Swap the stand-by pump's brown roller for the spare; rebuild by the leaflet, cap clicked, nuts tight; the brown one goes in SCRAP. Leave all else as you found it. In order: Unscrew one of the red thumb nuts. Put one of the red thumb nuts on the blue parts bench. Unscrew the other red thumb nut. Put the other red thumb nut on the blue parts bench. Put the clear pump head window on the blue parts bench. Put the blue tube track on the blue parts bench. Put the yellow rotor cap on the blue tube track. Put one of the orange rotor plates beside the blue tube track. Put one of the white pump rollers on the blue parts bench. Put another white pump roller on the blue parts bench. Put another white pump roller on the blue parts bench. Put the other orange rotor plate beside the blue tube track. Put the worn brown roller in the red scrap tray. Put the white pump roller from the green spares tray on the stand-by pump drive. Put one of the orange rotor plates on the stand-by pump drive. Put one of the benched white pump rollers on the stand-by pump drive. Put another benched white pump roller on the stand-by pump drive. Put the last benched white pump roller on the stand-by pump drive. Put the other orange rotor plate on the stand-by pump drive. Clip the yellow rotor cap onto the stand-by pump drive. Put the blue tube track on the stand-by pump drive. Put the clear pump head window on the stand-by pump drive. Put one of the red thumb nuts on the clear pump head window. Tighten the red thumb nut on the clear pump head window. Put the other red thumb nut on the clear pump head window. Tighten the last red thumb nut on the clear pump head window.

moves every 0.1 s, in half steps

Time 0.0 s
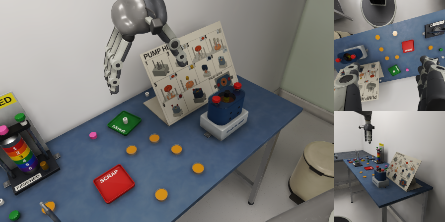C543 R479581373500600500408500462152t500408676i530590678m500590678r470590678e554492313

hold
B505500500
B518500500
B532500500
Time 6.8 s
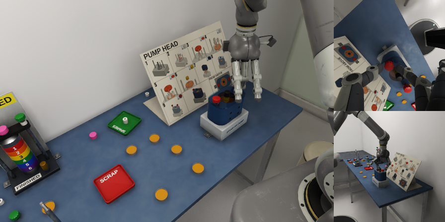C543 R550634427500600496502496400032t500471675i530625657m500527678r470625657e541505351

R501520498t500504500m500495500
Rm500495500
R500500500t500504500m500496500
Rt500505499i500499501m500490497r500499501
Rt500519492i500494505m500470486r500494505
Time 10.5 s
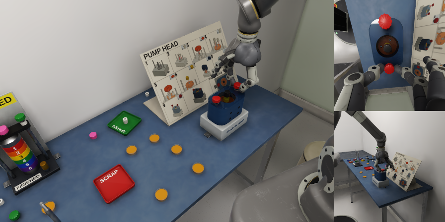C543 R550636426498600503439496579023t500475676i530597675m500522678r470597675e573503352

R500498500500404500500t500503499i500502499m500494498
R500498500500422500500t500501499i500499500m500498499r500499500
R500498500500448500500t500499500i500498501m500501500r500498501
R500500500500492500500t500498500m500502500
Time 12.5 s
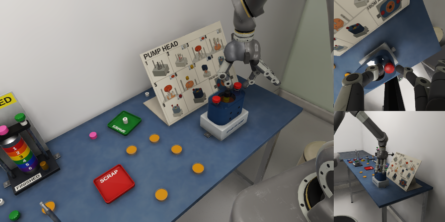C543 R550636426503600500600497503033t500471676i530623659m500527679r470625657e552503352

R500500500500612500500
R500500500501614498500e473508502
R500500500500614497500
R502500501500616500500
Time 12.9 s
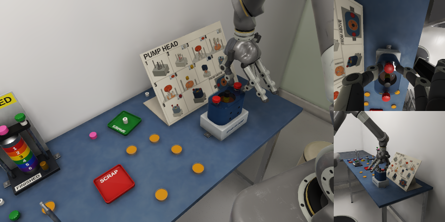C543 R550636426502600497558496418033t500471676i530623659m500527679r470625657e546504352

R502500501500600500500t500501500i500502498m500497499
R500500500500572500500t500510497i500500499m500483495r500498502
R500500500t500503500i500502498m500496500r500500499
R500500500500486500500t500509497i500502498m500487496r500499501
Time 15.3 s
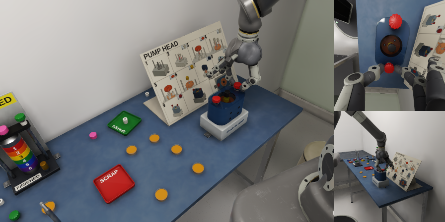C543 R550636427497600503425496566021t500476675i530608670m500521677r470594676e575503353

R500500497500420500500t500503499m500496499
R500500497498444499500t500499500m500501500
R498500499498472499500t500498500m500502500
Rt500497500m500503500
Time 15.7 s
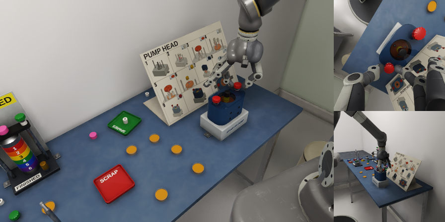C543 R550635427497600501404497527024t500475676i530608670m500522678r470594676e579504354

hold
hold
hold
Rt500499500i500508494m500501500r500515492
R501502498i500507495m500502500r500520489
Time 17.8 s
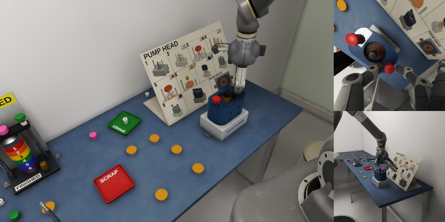C543 R550636427500600503519497598033t500471676i530625657m500527678r470625657e564502351

R500498500500604500500
R500498500500606500500
R499500502500606500500
R499500502500608500500e475504504
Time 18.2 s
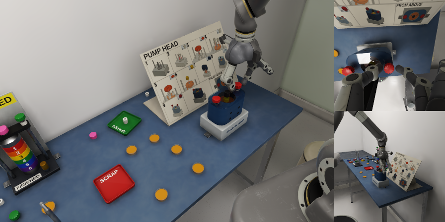C543 R551636427503600502585497553033t500471676i530625657m500527678r470625657e557502351

R500500500500608500500
R500502500500610500500
R500500500500610497500
R499500502500612497500
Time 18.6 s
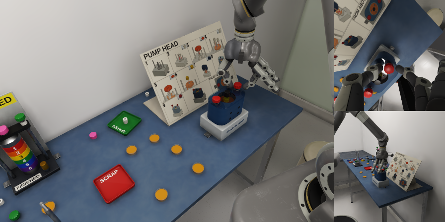C543 R551636427503600498592496461033t500471676i530625657m500527678r470625657e550503352

R499500502500614500500
R501500498500616500500
R501500498500612500500t500504500m500496500e476506499
R500500500500586500500t500505500m500495500
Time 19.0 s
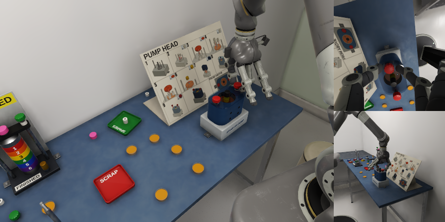C543 R550636427501600496529496404032t500471676i530625657m500526678r470625657e543505352

R502500501500554500500
R500500500500508500500t500508498i500497502m500487496r500499501
R500500500500464500500t500517494i500493506m500474489r500495504
R500500500500422500500t500517493i500493506m500474488r500491508
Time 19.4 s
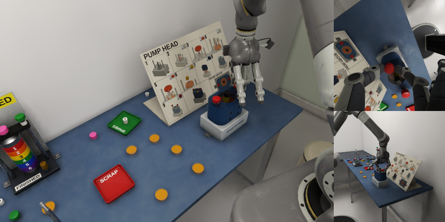C543 R550636427500600496513496401022t500475676i530623659m500521678r470624658e542506352

R500500500500394500500t500516494i500492506m500477491
R500498500500384500500t500513496i500492506m500480493r500492506
R500498500500384500500t500512496i500492506m500481493r500492506
R500498500500386500500i500492505m500482493r500492505
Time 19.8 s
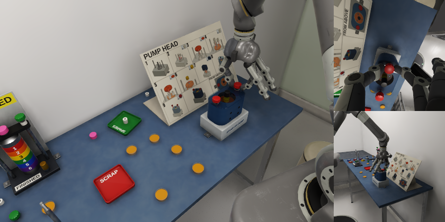C543 R550636427503600498586496449021t500476675i530612667m500521678r470613667e548504352

R501498498502388501500t500510497i500492505m500485495r500492505e538490496
R501500498502390501500t500509497i500492505m500486495
R501498498500390500500t500508497i500492505m500487495r500494504
R500500500500392500500m500488496r500494503
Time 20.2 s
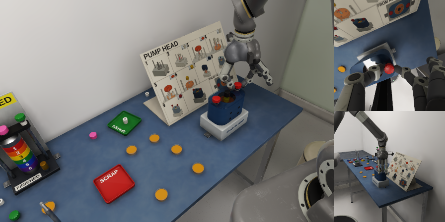C543 R550636427503600501598496522022t500476676i530604672m500521678r470605671e556502351

R500500500499394502500r500496502
R501498498500394500500t500508498
R500500500500394500500t500509497m500487495r500497501
R500500500500396500500m500486495
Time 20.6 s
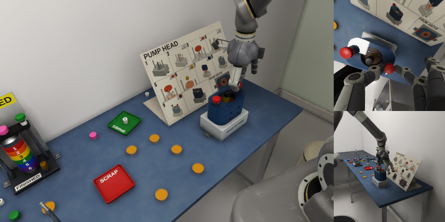C543 R550636427502600503541496591022t500476675i530599675m500521678r470600674e562502351

R500500500499398502500r500497501e540502503
R500500500499398502500m500487495r500496501
R501500498500400500500
R501500498500400500500
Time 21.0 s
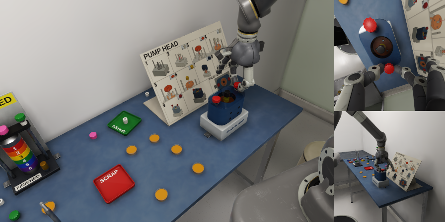C543 R550636427499600503464496593022t500476675i530599675m500521678r470594676e570502352

R500500500500398500500
R500500500500398500500
R500498500500412500500t500505499m500493498
R500500500500434500500t500501500m500500501
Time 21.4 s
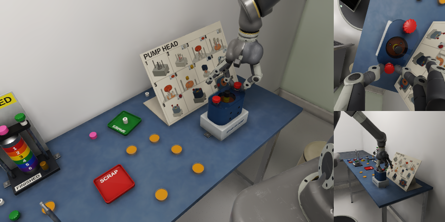C543 R550636427497600502414496551022t500476675i530599675m500521677r470594676e577504353

R500500500t500498500m500501500
R500500500500514500500t500497500m500503500
R500500500500554500500t500497499m500503499
R500500500500582500500t500497500i500502499r500502499e479494494
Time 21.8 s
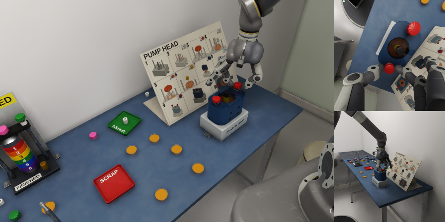C543 R550636427497600502413496549028t500473676i530599675m500524678r470594676e577503353

R500500500500596500500i500503498r500504498
R500500500500602500500i500513492m500501500r500516492
R498498499500602500500i500515491r500520489
R498498499500600500500i500515490r500516490
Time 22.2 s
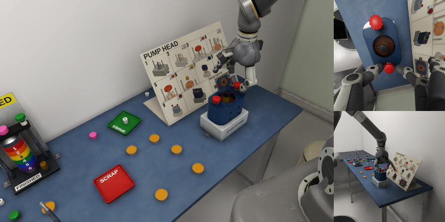C543 R550636427499600503471496596031t500472676i530610669m500526677r470608669e570502352

R501500498500600500500i500512491r500514490
R500500500500602500500t500499500i500508493r500510492
R498500499500604500500i500506494m500501500r500508494
R498500499500606500500i500504496
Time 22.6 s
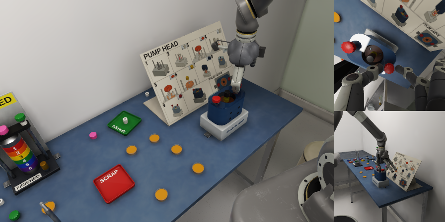C543 R550636427501600503548497588032t500471676i530620661m500526677r470622659e562502351

R500500500500606500500r500502498
R500500503500606500500i500505496e475504504
R499500502500608500500i500505496
R500500500500608500500i500505496
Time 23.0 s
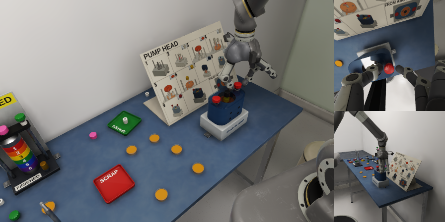C543 R550636427503600501597497524033t500471676i530623659m500527678r470624657e556502351

R500500500498610499500i500502498
R500500500498610499500
R499500502501612498500
R500500500501614498500
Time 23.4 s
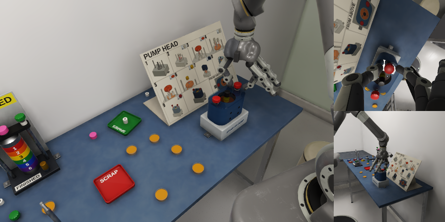C543 R550636427503600498581496442033t500471676i530625657m500527678r470624657e548504352

R500500500500616500500e473508502
R502500501500610500500t500504500m500497500
R503500500500586500500m500496500
R500500500500558500500t500504500
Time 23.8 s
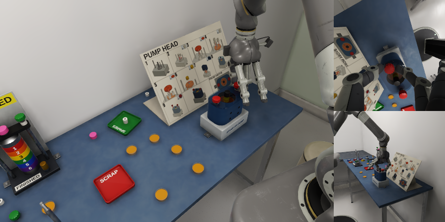C543 R551636427501600496521496402030t500472676i530625657m500526678r470624657e542505352

R498500499500528500500t500501500m500500501
R500500500500508500500t500509497i500497503m500486496r500497503
Rt500521492i500493506m500469486r500495505
Rt500529487i500493506m500459477r500493506
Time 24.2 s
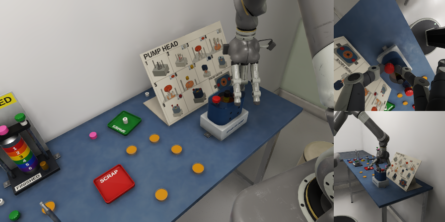C543 R550636427500600496501496400022t500476675i530622659m500521677r470623659e541506352

R500500500500496500500t500523490i500492506m500466483r500492506
R501498498500478500500t500522491i500492506m500468485r500492506
R501498498500454500500t500520492i500492506m500471487r500492506
R501498498500422500500t500519493i500492505m500472488r500492505
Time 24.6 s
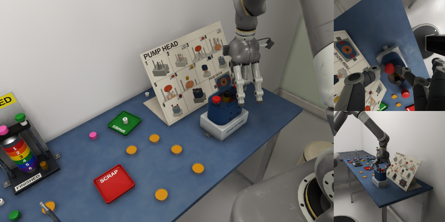C543 R550636427500600497514497401021t500477675i530613666m500521677r470614665e542505352

R501498498500398500500t500518494i500492505m500473489r500492505
R501498498500386500500t500517494i500493504m500474489r500492505e536490499
R501498498500384500500i500492504m500475490r500492505
R500500500500386500500t500516494m500477491r500493504
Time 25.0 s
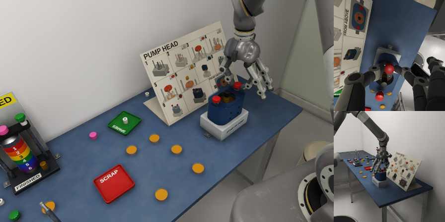C543 R550636427503600498580496440021t500477675i530604672m500521677r470604672e549504352

R500500500500388500500t500514495i500494503m500479492
R501498498500390500500i500494503m500480492
R501498498500390500500t500513496m500481493r500498501
R500500500500392500500t500512496
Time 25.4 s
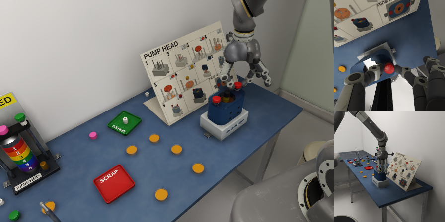C543 R550636427504600501598496521022t500476675i530596676m500521677r470599675e555502351

R500500500499394502500m500482493
R500500500499394502500r500499500e540498500
R500500500500394500500m500483494
R501500498500396500500r500499500
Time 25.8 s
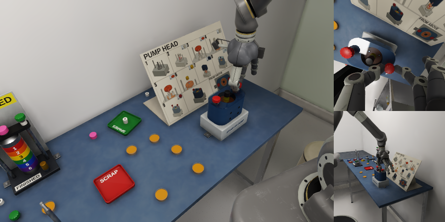C543 R550636427502600503541496591022t500476675i530595676m500521677r470597676e563502351

R500500500500398500500t500511496r500498501
R500500500499398502500
R500500500499398502500m500484494
R500500500500400500500r500499500
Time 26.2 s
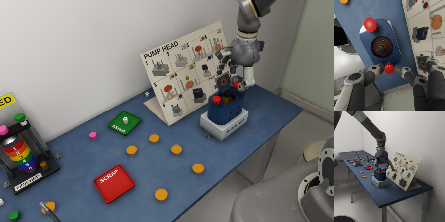C543 R550635427499600503473497596022t500476675i530595676m500522678r470595676e570502352

R500500500500400500500
R500500500500398500500e540510507
R500500500500410500500t500505498m500492497
R500500500500434500500t500501500m500499500
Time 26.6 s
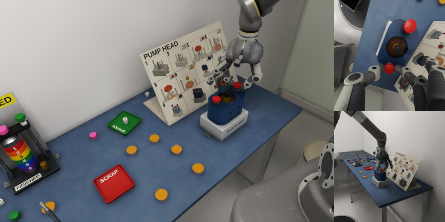C543 R551635427497600502410497544022t500476675i530595676m500522678r470594676e578504353

Rt500498500m500501500
R500500500500514500500t500497500m500502500
R500500500500554500500t500497500m500503500
R498500499500584500500
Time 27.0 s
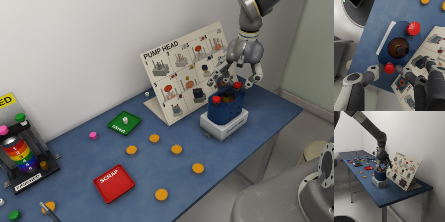C543 R551635427497600502409497542027t500474676i530595676m500524678r470594676e577504353

R498500499500598500500i500502499r500502499
R500500500500600500500t500499500i500516492m500501500r500516492
R500498500500600500500t500499500i500520488m500501500r500520489
R500498500500602500500t500499500i500520487r500519488
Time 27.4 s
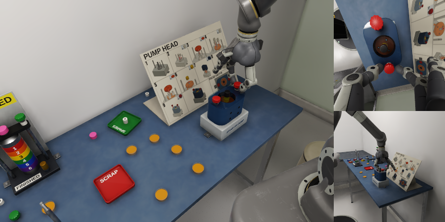C543 R550635427499600503471497596031t500472676i530610669m500526678r470608670e569502352

R500500500500602500500t500499500i500511491r500514490
R500500500500602500500i500510492r500511492
R498500499500604500500i500509492r500507494
R498500499500604500500i500508493e474500501
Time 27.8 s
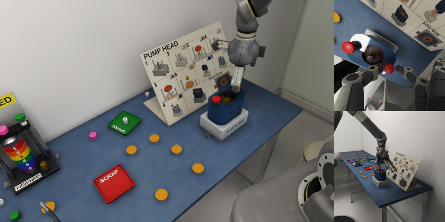C543 R550635427501600503548497588032t500471676i530620661m500527678r470622659e562502351

R500500500500604500500i500505496r500503497
R502500501501606498500i500504496
R499500502501608498500i500502498
R497500500500610500500i500501499r500504496
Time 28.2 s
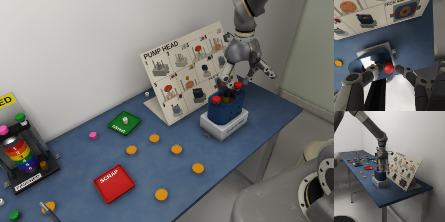C543 R551635427503600501594496534032t500471676i530624657m500527678r470622660e555502351

R500500500500610500500
R502500501500610500500
R500500500500612500500r500504496
R500500500500614500500e473508502
